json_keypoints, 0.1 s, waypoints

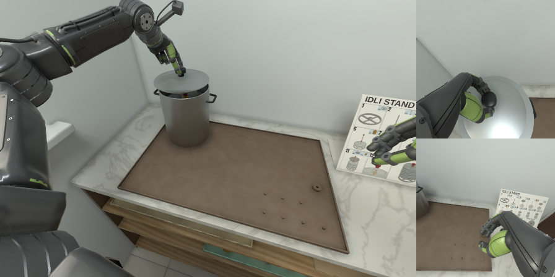R 422 -169 1202, 6 41 -91, 98 -18 -1, 14, tips 15 32 124, 24 61 125, 6 62 126, -10 40 66, -21 39 60. L 645 385 1193, 19 -32 -93, -85 -53 0, 32, tips 15 -23 124, 24 -71 125, 6 -69 125, -10 -43 55, -22 -42 51. Base. Camera 100 34 1441, 67 29 -68, 40 -92 0
{"right": {"points": [414.8, -218.6, 1311.1, 405.4, -166.3, 1202.2, 438.9, -172.3, 1201.7], "thumb": [14.8, 32.3, 124.2], "index": [23.9, 61.0, 125.5], "middle": [6.2, 61.6, 125.6], "ring": [-9.7, 40.2, 66.4], "little": [-21.3, 38.7, 59.8]}, "left": {"points": [621.6, 423.2, 1304.2, 622.5, 371.6, 1192.8, 666.7, 399.1, 1192.6], "thumb": [14.7, -23.0, 124.2], "index": [24.2, -70.9, 125.4], "middle": [6.4, -69.2, 125.4], "ring": [-9.9, -43.1, 55.5], "little": [-21.8, -41.6, 51.0]}, "base": [0.0, 0.0, 0.000]}

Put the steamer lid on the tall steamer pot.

{"right": {"points": [414.7, -218.1, 1311.8, 405.9, -165.6, 1202.9, 438.8, -171.8, 1202.4], "thumb": [14.8, 32.7, 124.3], "index": [24.4, 61.1, 125.7], "middle": [5.5, 61.5, 125.3], "ring": [-9.7, 40.9, 66.0], "little": [-21.1, 38.9, 59.0]}, "left": {"points": [633.3, 423.9, 1296.7, 641.2, 376.3, 1185.3, 672.8, 396.1, 1185.3], "thumb": [16.8, -46.5, 117.4], "index": [22.6, -58.4, 122.4], "middle": [6.2, -58.8, 122.1], "ring": [-10.1, -43.4, 55.3], "little": [-21.4, -41.6, 51.0]}, "base": [0.0, -0.5, 0.000]}
